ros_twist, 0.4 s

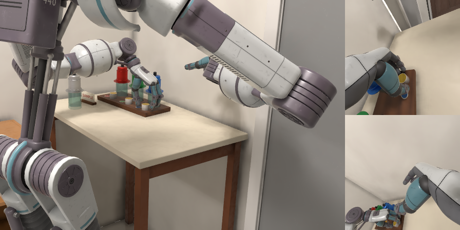R 675 -59 260, 33 91 -25, 94 -35 0, 50, tips 21 10 153, 21 106 155, 9 54 93. L 726 215 48, -2 0 -100, -18 98 0, 47, tips 22 -23 153, 34 -90 155, 9 -90 154. Base. Camera -803 -813 581, 82 48 -30, 51 -86 4

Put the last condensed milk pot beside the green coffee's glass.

right_twist: {linear: {x: 0.000, y: 0.000, z: 0.000}, angular: {x: 0.00, y: 0.00, z: 0.00}}
right_gripper: {position: 0.050}
right_thumb: {thumb_x: 0.000, thumb_y: 0.000, thumb_z: 0.000}
right_index: {index_x: 0.000, index_y: 0.000, index_z: 0.000}
right_middle: {middle_x: 0.000, middle_y: 0.000, middle_z: 0.000}
left_twist: {linear: {x: -0.069, y: 0.000, z: 0.133}, angular: {x: 0.00, y: 0.00, z: 0.00}}
left_gripper: {position: 0.047}
left_thumb: {thumb_x: -0.001, thumb_y: -0.004, thumb_z: 0.001}
left_index: {index_x: 0.001, index_y: 0.003, index_z: 0.001}
left_middle: {middle_x: 0.000, middle_y: 0.000, middle_z: 0.000}
cmd_vel: {linear: {x: 0.000, y: 0.000}, angular: {z: 0.000}}
